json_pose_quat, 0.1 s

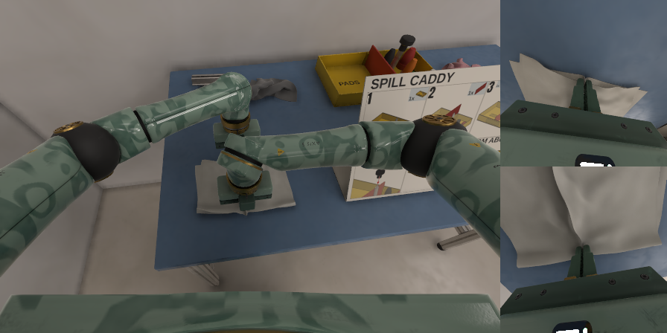R 348 11 16, 0 0 -100, 14 -99 0, 2. L 483 30 16, -17 -2 -98, 14 -99 0, 3. Base. Head 0 57. Camera 125 0 542, 54 0 -84, 0 -100 0
{"right": {"position": [0.348, 0.011, 0.016], "rotation": [0.001, -0.998, -0.070, 0.000], "gripper": 0.002}, "left": {"position": [0.483, 0.030, 0.016], "rotation": [0.004, 0.994, 0.071, -0.087], "gripper": 0.003}, "base": [0.000, 0.000, 0.000], "head": [-0.001, 0.998]}

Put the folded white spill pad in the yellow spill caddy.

{"right": {"position": [0.348, 0.011, 0.033], "rotation": [0.001, -0.998, -0.070, 0.003], "gripper": 0.000}, "left": {"position": [0.483, 0.030, 0.033], "rotation": [0.003, 0.994, 0.071, -0.087], "gripper": 0.000}}
